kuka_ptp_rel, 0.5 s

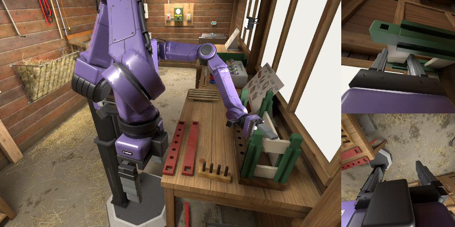R joints 158 -13 -48 115 48 -73 -39, 367 -459 328, 0 0 -100, 0 -100 0, 94. L joints 94 6 43 68 124 -47 -74, 669 -101 201, 59 -81 0, 0 0 -100, 55. Torso joints 836. Base. Camera 505 -679 638, -30 80 -53, 94 34 -2

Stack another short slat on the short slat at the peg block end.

R: PTP_REL {A1 0.03, A2 -0.01, A3 -0.01, A4 0.05, A5 -0.01, A6 0.02, A7 -0.03}
L: PTP_REL {A1 -7.13, A2 -2.67, A3 -0.64, A4 -8.03, A5 -3.16, A6 -2.21, A7 3.08}
L: GRIP(45.0)
